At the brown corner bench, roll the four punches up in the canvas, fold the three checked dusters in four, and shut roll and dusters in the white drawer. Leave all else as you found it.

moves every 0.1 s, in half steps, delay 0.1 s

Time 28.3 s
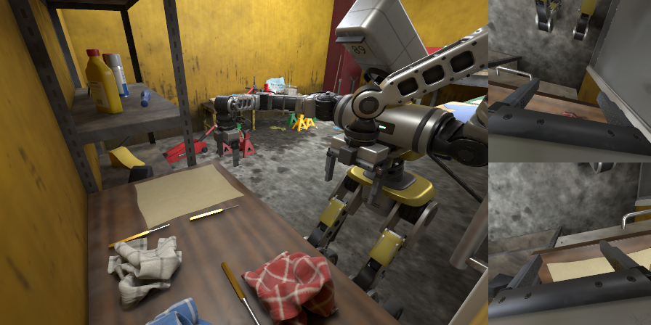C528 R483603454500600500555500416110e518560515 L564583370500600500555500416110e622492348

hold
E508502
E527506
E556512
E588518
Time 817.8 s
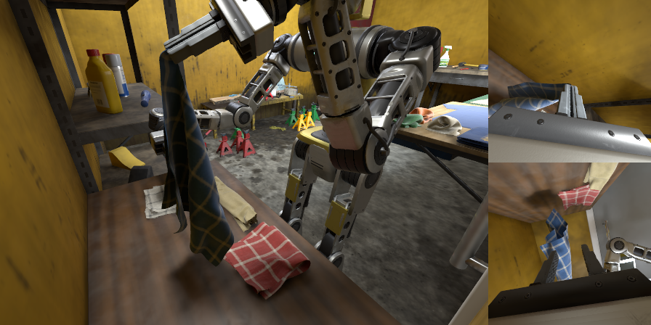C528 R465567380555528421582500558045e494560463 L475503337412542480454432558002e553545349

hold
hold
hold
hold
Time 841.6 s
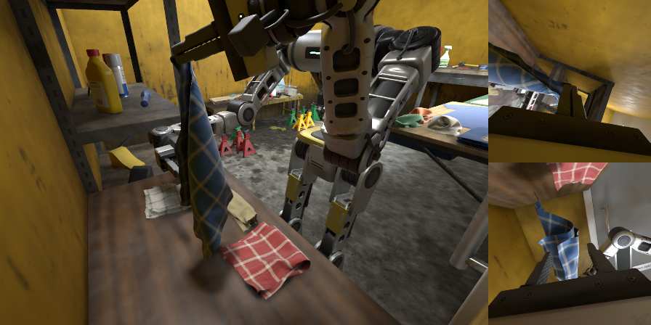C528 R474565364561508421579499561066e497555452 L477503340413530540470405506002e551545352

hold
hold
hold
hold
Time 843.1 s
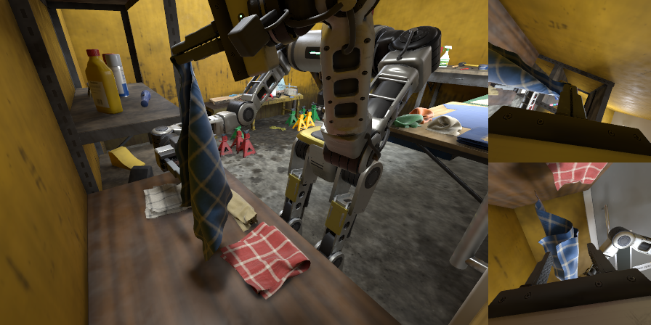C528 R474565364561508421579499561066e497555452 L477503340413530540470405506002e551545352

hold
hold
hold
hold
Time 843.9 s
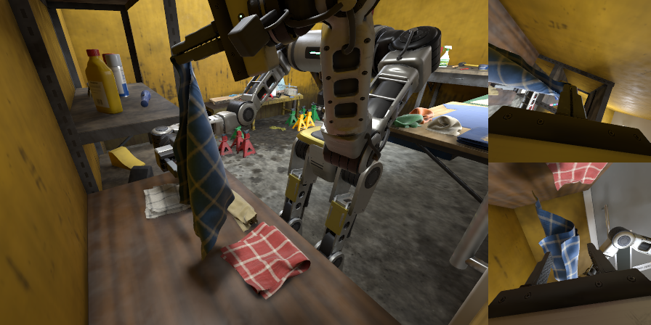C528 R474565364561508421579499561066e497555452 L477503340413530540470405506002e551545352

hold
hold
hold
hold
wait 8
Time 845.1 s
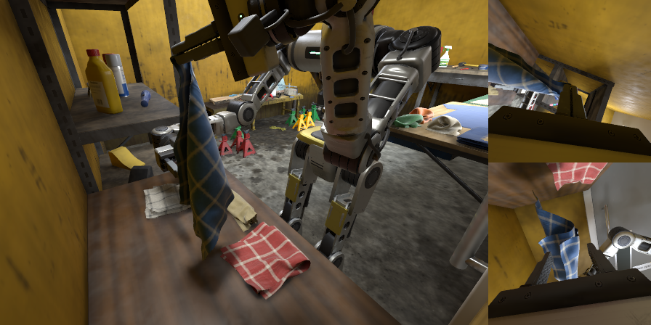C528 R474565364561508421579499561066e497555452 L477503340413530540470405506002e551545352

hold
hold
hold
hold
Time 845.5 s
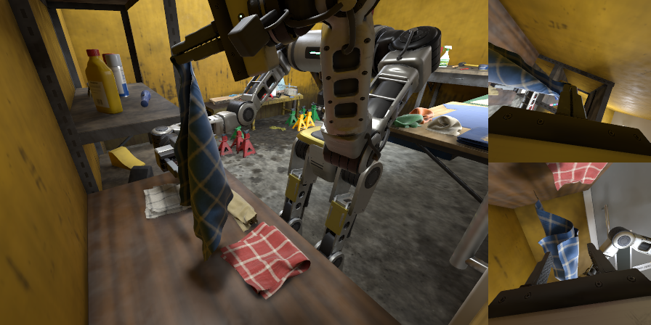C528 R474565364561508421579499561066e497555452 L477503340413530540470405506002e551545352

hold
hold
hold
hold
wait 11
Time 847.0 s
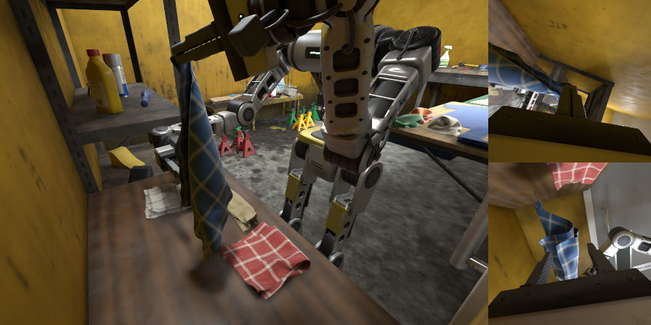C528 R474565364561508421579499561066e497555452 L477503340413530540470405506002e551545352

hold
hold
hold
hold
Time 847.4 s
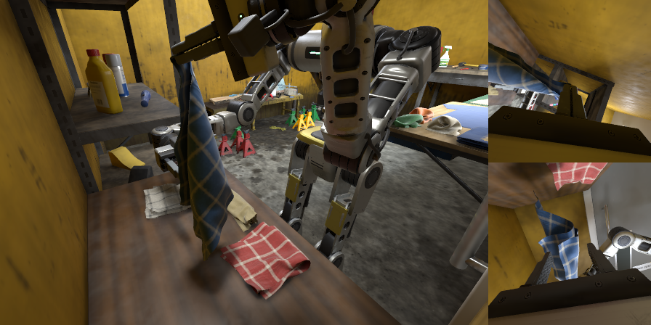C528 R474565364561508421579499561066e497555452 L477503340413530540470405506002e551545352

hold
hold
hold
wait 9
R496500495499500502506
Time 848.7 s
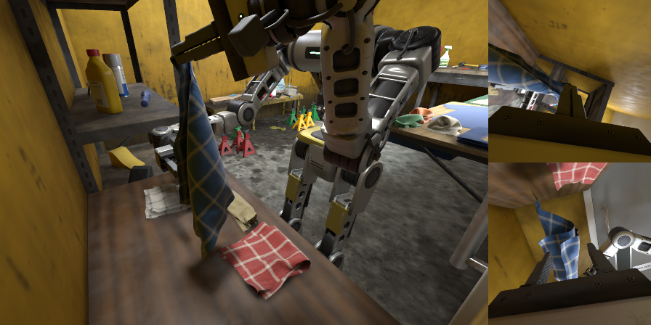C528 R474565364561508421579499561066e497555452 L477503340413530540470405506002e551545352

R493498489499500502519
R493498481
R495500478
R504500474
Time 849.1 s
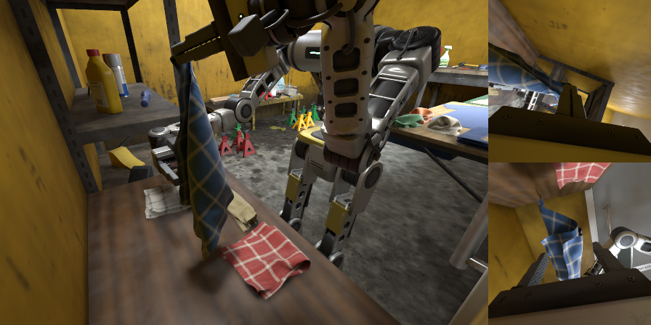C528 R473565361561508421579500562085e495552451 L477503340413530540470405506002e551545352

R514500473
R519500472
R518500474502500501483
R515500483
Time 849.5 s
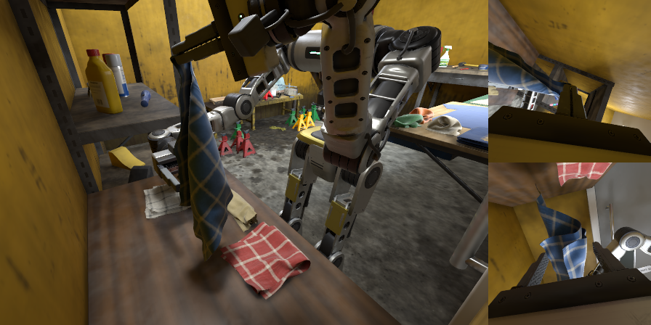C528 R476565355561508421579500562083e494548447 L477503340413530540470405506002e551545352

R509500494500500500478
R509500501
R510500504500500500481
R510502504
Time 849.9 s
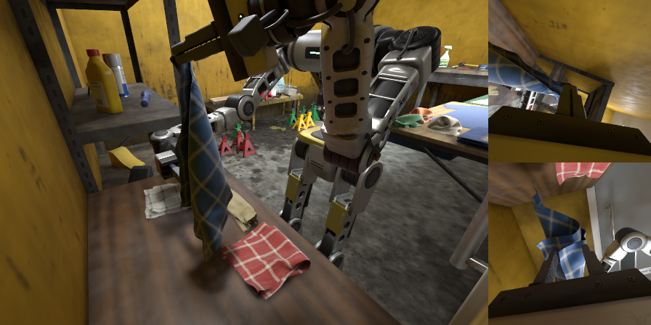C528 R479565354561509422579500562027e497550446 L477503340413530540470405506002e551545352

R507500504500500500491
R505500503
hold
hold
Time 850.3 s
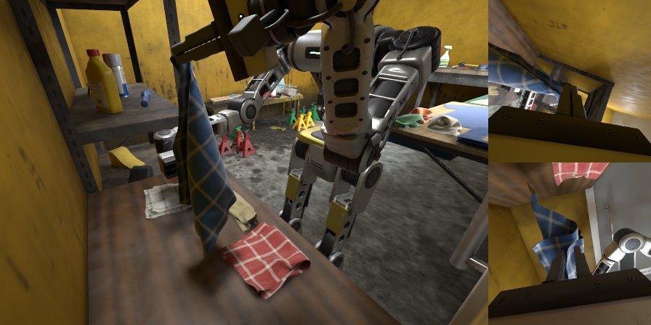C528 R480565355561509422579500562018e498552447 L477503340413530540470405506002e551545352

hold
hold
hold
hold
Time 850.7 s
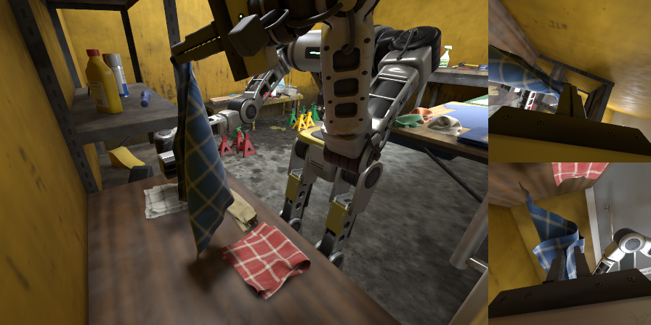C528 R480565355561509422579500562018e498552447 L477503340413530540470405506002e551545352

hold
hold
hold
hold
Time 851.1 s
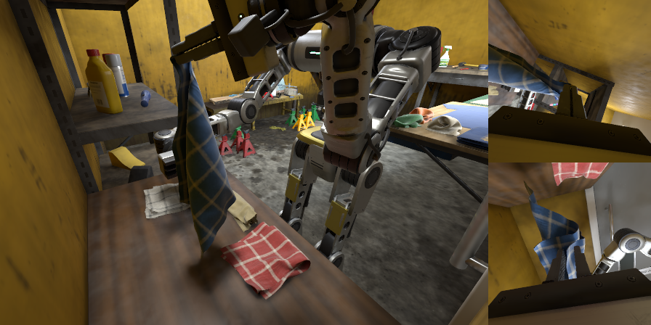C528 R480565355561509422579500562018e498552447 L477503340413530540470405506002e551545352

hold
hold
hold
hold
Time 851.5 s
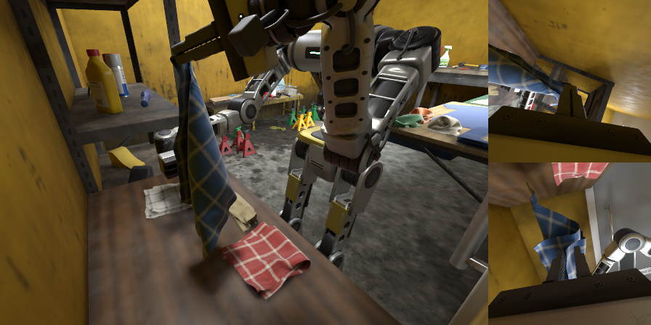C528 R480565355561509422579500562018e498552447 L477503340413530540470405506002e551545352

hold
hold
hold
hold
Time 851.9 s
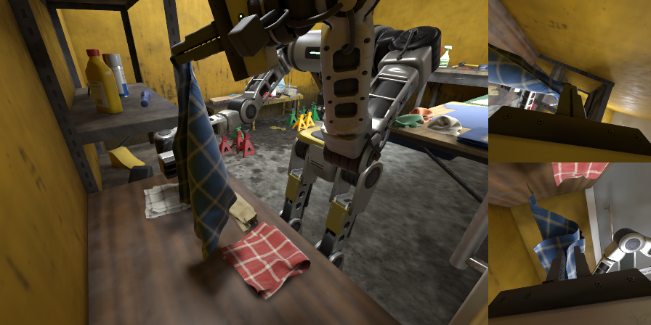C528 R480565355561509422579500562018e498552447 L477503340413530540470405506002e551545352

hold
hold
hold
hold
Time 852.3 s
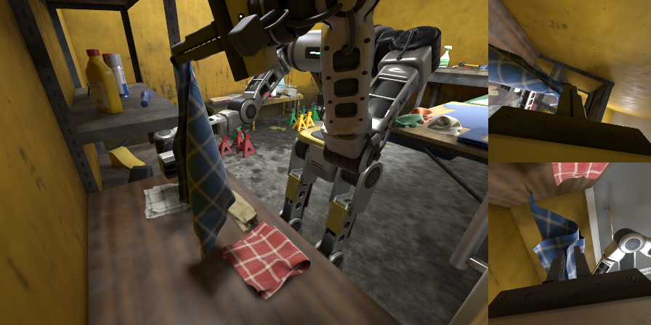C528 R480565355561509422579500562018e498552447 L477503340413530540470405506002e551545352

R504500498500500500497
R508500495
R508502495
hold
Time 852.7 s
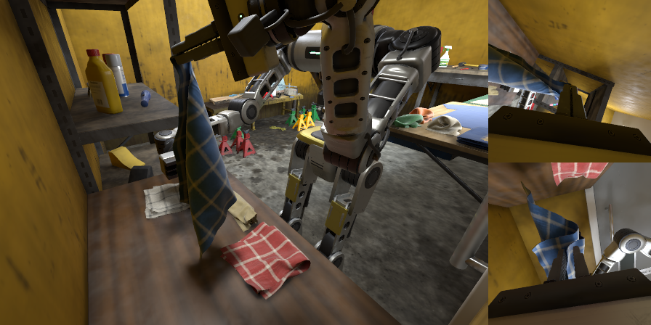C528 R481565354561509422579500562015e499552447 L477503340413530540470405506002e551545352

hold
hold
R500498500
hold
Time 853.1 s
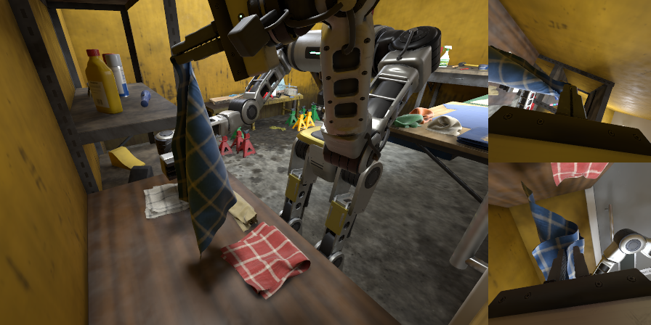C528 R481565354561509422579500562015e499552447 L477503340413530540470405506002e551545352

hold
hold
hold
hold
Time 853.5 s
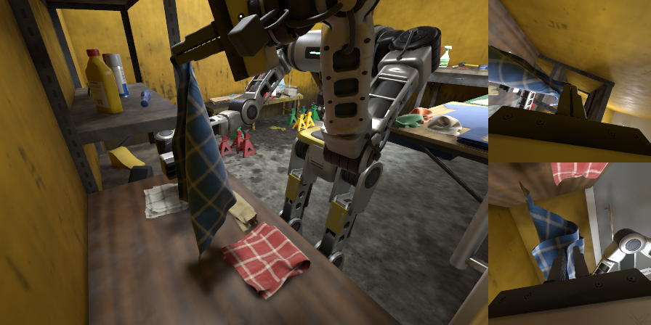C528 R481565354561509422579500562015e499552447 L477503340413530540470405506002e551545352

hold
R500500500500500500496
hold
hold
R500500500500500500497
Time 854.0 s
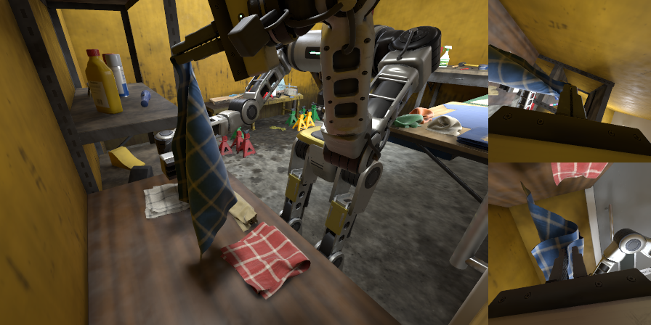C528 R481565354561509422579500562011e499552447 L477503340413530540470405506002e551545352

hold
R500500500500500500504
hold
hold
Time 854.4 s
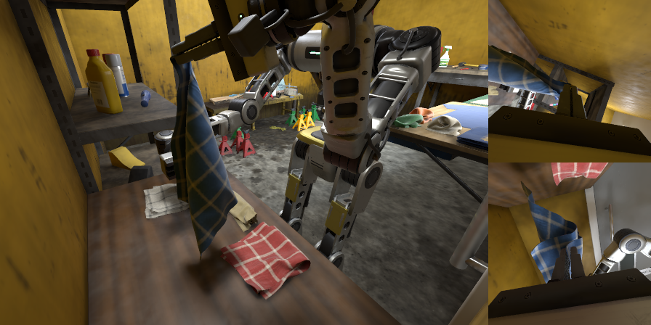C528 R481565354561509422579500562008e499552447 L477503340413530540470405506002e551545352

R500500500500500500497
hold
hold
hold
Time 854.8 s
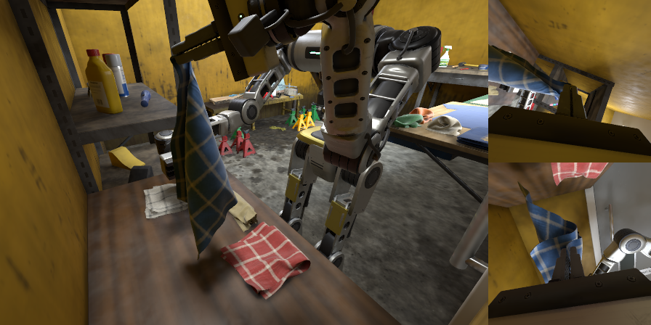C528 R481565354561509422579500562005e499552447 L477503340413530540470405506002e551545352

R500500500500500500495
hold
hold
hold
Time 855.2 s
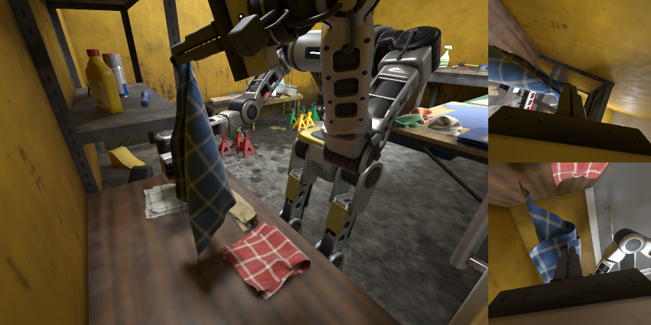C528 R481565354561509422579500562002e499552447 L477503340413530540470405506002e551545352

hold
hold
hold
hold
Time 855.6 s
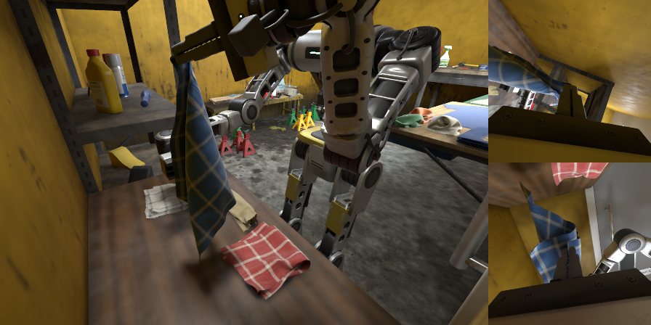C528 R481565354561509422579500562002e499552447 L477503340413530540470405506002e551545352

hold
R497500505501504505500 L503502499500496500500
R493498512504508509500 L505504496501492498500
R486494522507512516500 L508508495499490497500
R482492526508514521500 L509510494499486497500
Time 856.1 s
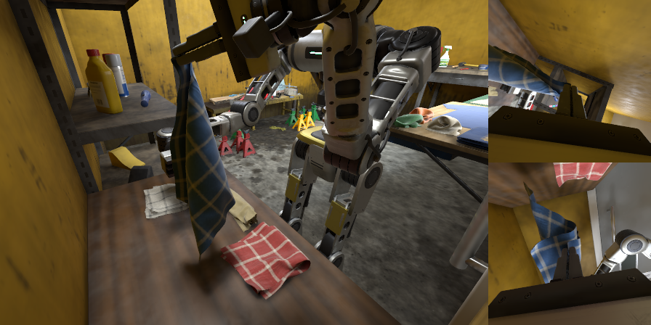C528 R480565356558513419581503558002e501557450 L478504340412530537469405504002e552547352

R481492528509516524500 L510512492500484496500
R483490527509516524500 L511512493500484496500
R483488527508516521500 L511512493500484496500e506514509
R484488526508516521500 L511512493500484496500e504514509
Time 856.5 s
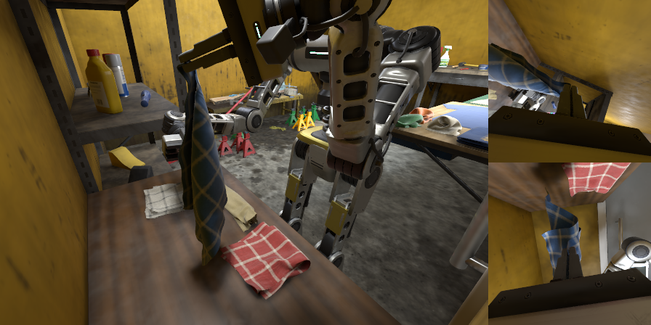C528 R476563362543528415586515549002e504564457 L480506338409533526466406500002e554550353

R484488526509518524500 L511514493500484496500
R484486526509518524500 L513514494499484495500
R485484524510516522500 L513514494499484495500
R485484524510514522500 L512514496500484496500
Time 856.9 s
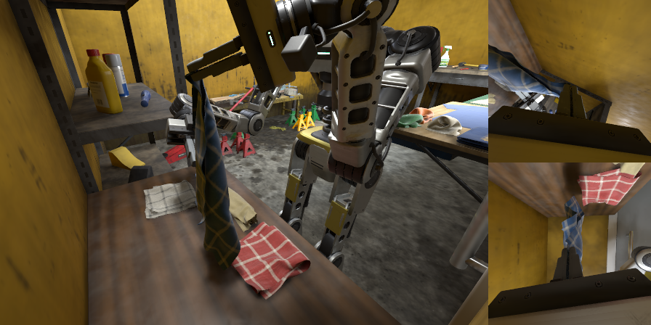C528 R472560368526540412588527538002e505567463 L483509337408536515463407496002e556553355

R487484525510514522500 L512516496503486495500
R487484525510514525500 L515516495501486494500
R488482523512514526500 L515516495501486494500
R488480523513514524500 L515518495501486494500
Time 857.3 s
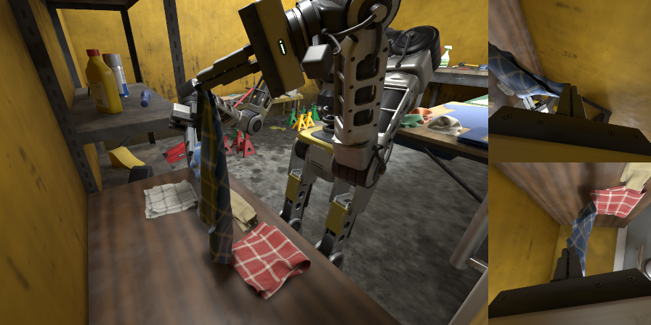C528 R469556373508550414586540531002e503568467 L486513336408540505460409491002e558556356

R487478525511512523500 L515518495502488497500
R490478524511512523500 L516518496502488497500
R491478523511514523500 L516518496501486494500
R492476521510514525500e493496500 L516518496501486494500
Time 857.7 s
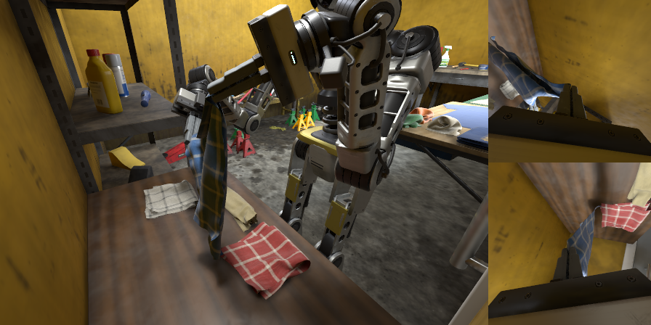C528 R467551378489558419580553527002e501567469 L489517335410543496458410485002e561559357

R492476521512512526500e492494498 L515518498500486496500
R494474517513512524500 L515520498502486497500
R495474516511514523500 L515522498503486495500
R496474514510514525500 L514522499503486495500e507514516
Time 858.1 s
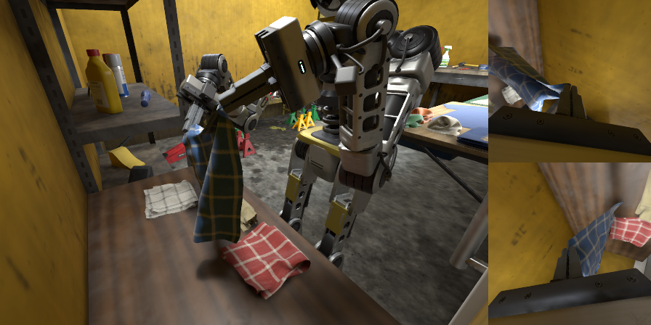C528 R465546382473561426573564525002e499566468 L492520334412546488457412480002e563562358

R497472512510514525500 L513522498504486498500
R497470512510514525500 L515522498503484499500
R498468511510512525500 L515522498503484499500
R498468511510512525500 L514524499505484499500
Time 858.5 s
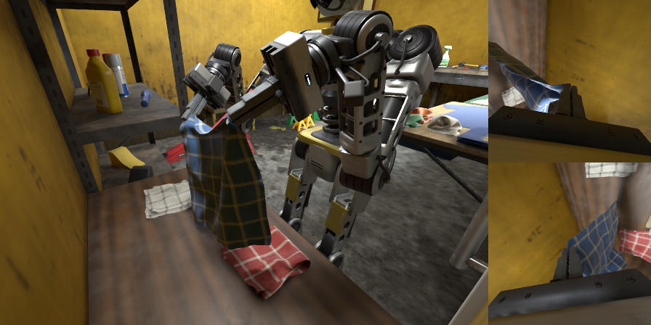C528 R465540385453559434562575523002e496563467 L496525334415548479458413474002e565565361

R498466511510514525500 L514524499505484499500
R501466510511514523500 L516524500503486499500
R502472508509510520500 L513520501503488499500
R501480505505506515500 L509514501503492499500
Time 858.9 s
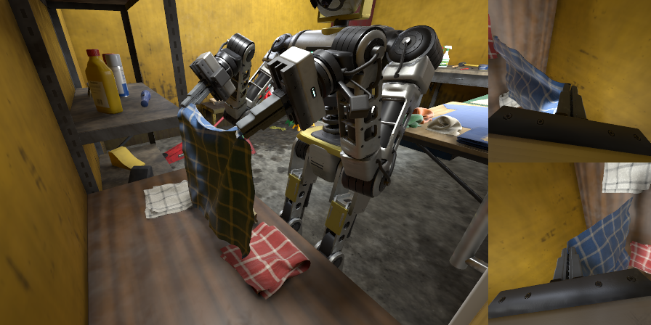C528 R465533388437554445550583524002e492559464 L499531334418549471461414466002e569569365

R499490502 L503508499501496498500
L500502500
L500500500
hold
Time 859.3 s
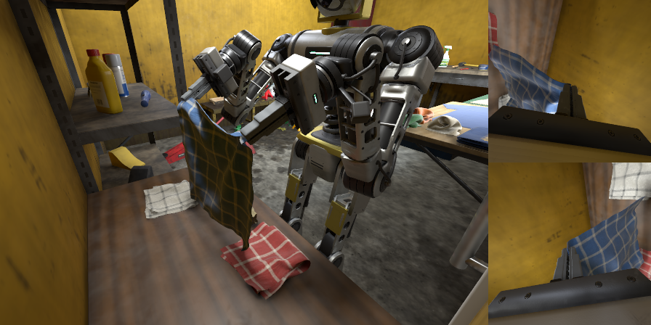C528 R465530388432551448545586525002e491557463 L500532334419550468462415464002e570571367

hold
hold
hold
hold
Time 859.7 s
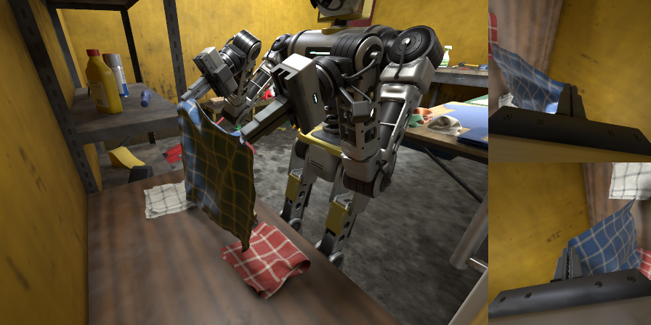C528 R465530388432551448545586525002e491557463 L500532334419550468462415464002e570571367

hold
hold
hold
hold
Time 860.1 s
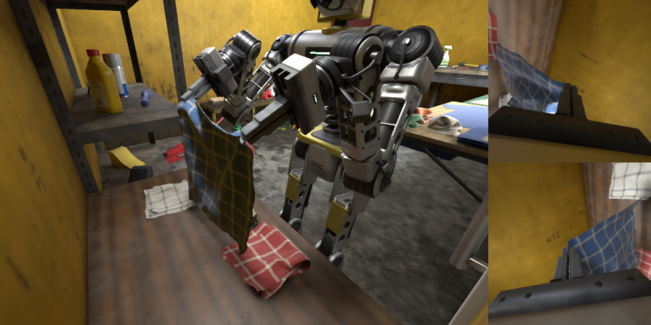C528 R465530388432551448545586525002e491557463 L500532334419550468462415464002e570571367

hold
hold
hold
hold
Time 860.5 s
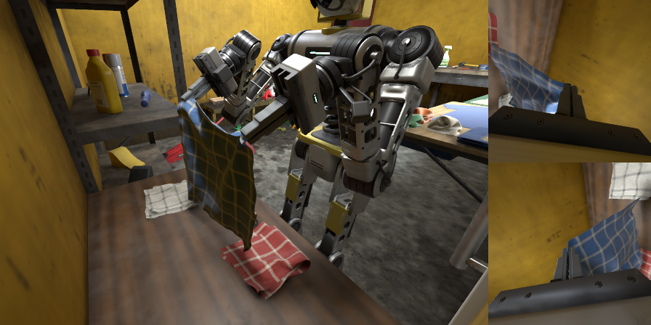C528 R465530388432551448545586525002e491557463 L500532334419550468462415464002e570571367

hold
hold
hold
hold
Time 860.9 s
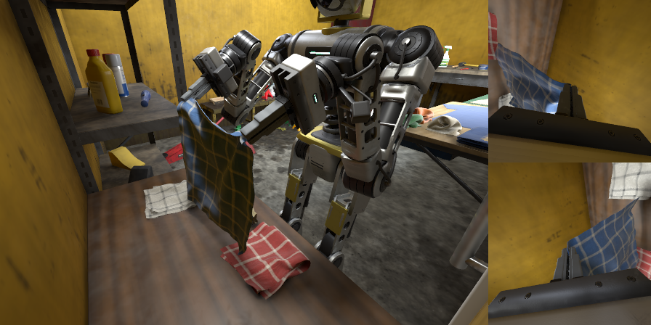C528 R465530388432551448545586525002e491557463 L500532334419550468462415464002e570570367

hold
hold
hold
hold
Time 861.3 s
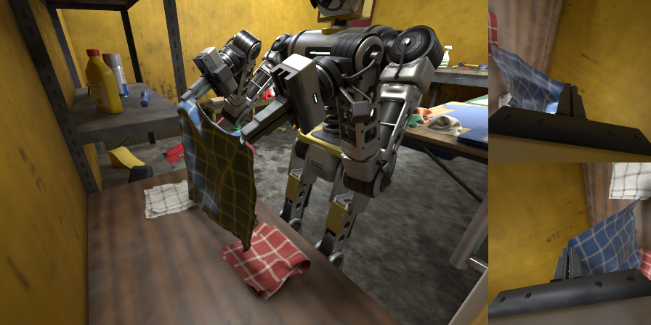C528 R465530388432551448545586525002e491557463 L500532334419550468462415464002e570570367

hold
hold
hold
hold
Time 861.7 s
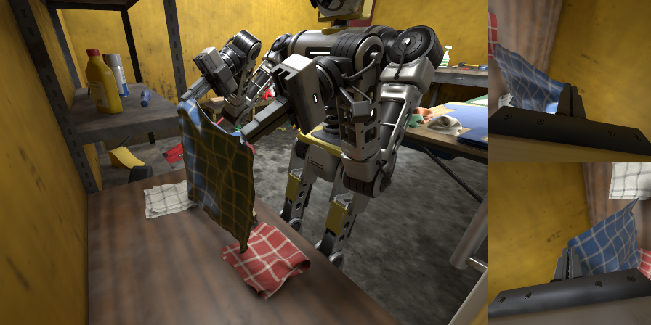C528 R465530388432551448545586525002e491557463 L500532334419550468462415464002e570571367

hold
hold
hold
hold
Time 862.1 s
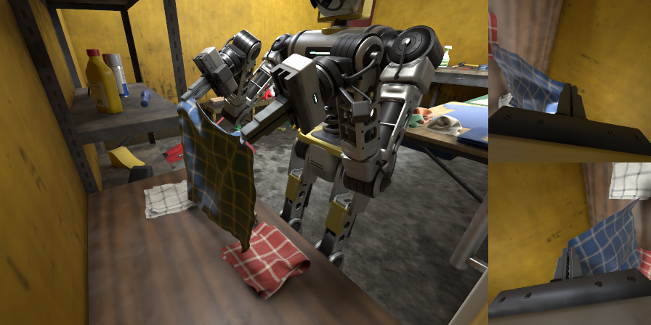C528 R465530388432551448545586525002e491557463 L500532334419550468462415464002e570571367

R500510496502502501500 L497506493
R499520490 L492512486
R493530484503500499500 L488520478
R487538483504500498500 L482524475501498498500e500502504
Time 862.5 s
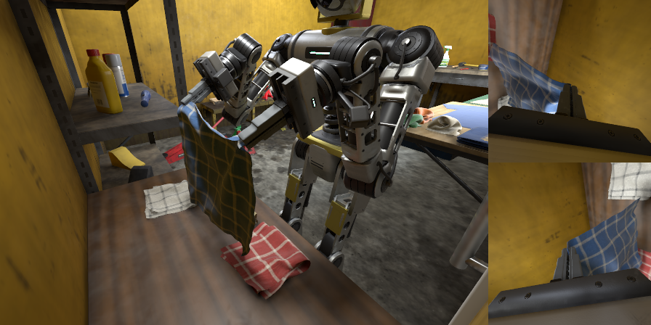C528 R464534386431552449545585526002e492558463 L499535331419550469462415464002e571571367

R481536481502500497500 L475526475502498497500e494500506
R475532483502500497500 L469526478502500497500
R471530482502500497500 L468528480502502497500
R469528481502500497500 L470530479502500497500
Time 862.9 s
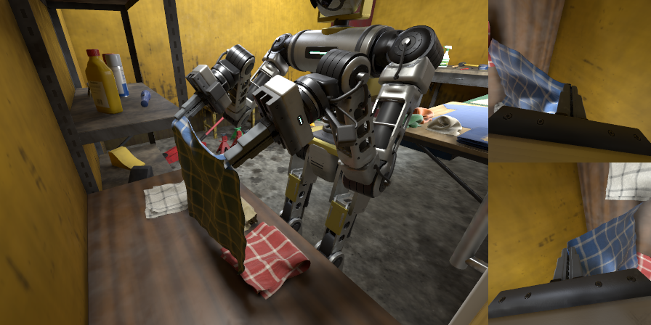C528 R460541383433555450548584527002e492559464 L493540327421553469460417462002e570571367

R468528480503500495500 L470528479503500495500
R468528480504500493500 L469528481504500493500
R470528479504498493500 L469528481504500493500
R470528479504498493500 L471530482504502493500
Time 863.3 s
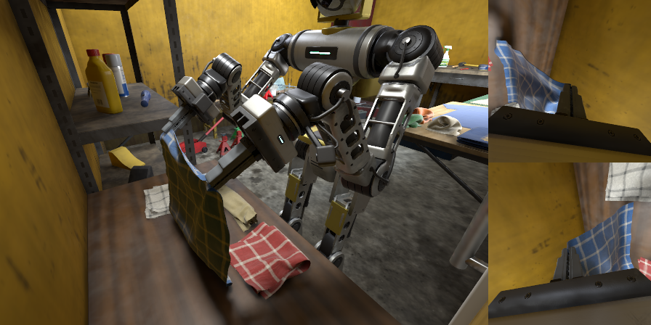C528 R452548378436559452552580530002e492557463 L485547322423557471455420460002e568569365

R471530482504500493500 L474530482504502493500
R471532482504500493500 L474532482504500493500e484492500
R473534483504500493500 L475534483504500493500
R476536485504500493500 L476536485504500493500
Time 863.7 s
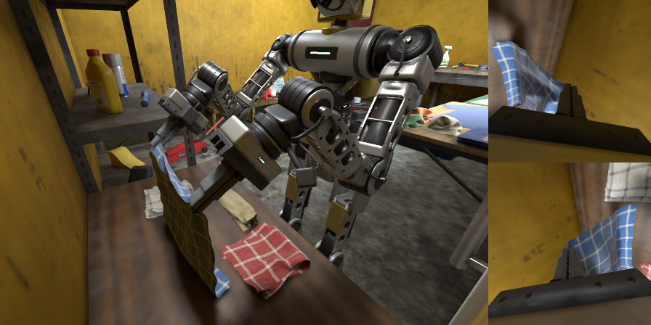C528 R446554374439564454555577532002e491556461 L480554318426562473451423458002e566567364

R478538486504500493500 L480538487504500493500
R478538486504498493500 L480538487504500493500
R476538485506498494500 L480538487504502493500
R476538485506500494500 L481538486504502493500
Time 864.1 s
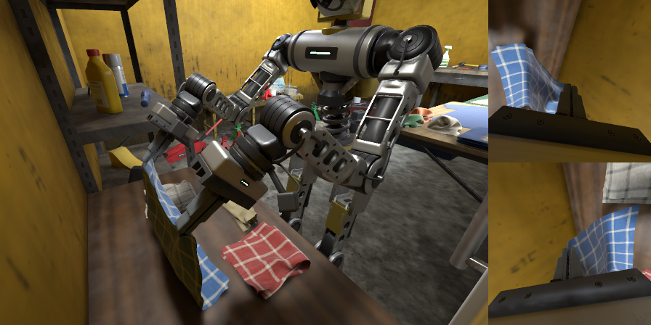C528 R441563371442568456559573535002e491555459 L475562315429566476447427456002e564566364

R479538485504500493500 L479538485504500493500
R476538485504500493500 L479538485504500493500
R474536484504500493500 L478538486504500493500
R474536484504500493500 L476534485504500493500
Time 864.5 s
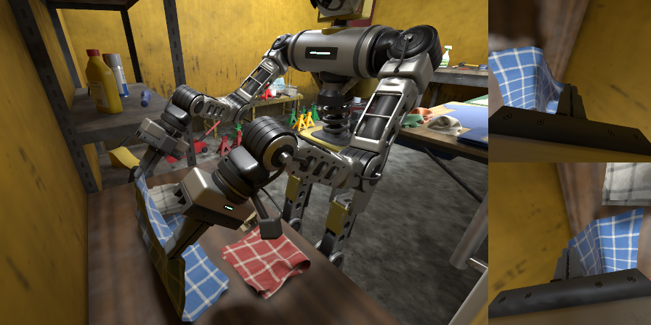C528 R435571367446573458562568538002e491552455 L471571312433571479443432454002e561563362

R474534484503500495500 L476534485504500493500
R474532484503500495500 L478534486503502495500
R481526486503500495500 L483528490503502495500
R486520492502500497500 L489518491
